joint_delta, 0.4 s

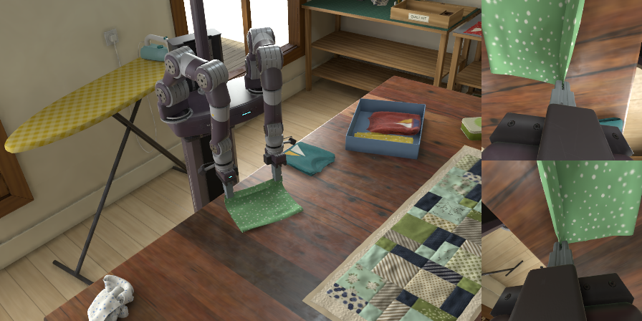R joints -18 33 48 106 0 -11 -70, 311 -107 64, 6 2 -100, 100 -4 6, 2. L joints -19 32 49 104 2 -8 -76, 318 103 64, 5 -1 -100, -100 4 -5, 2. Torso joints 813. Base. Camera 1683 -638 1214, -76 33 -56, 45 89 -9

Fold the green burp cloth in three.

R521456517521504411474498 L518454515520488417493498 B500500500
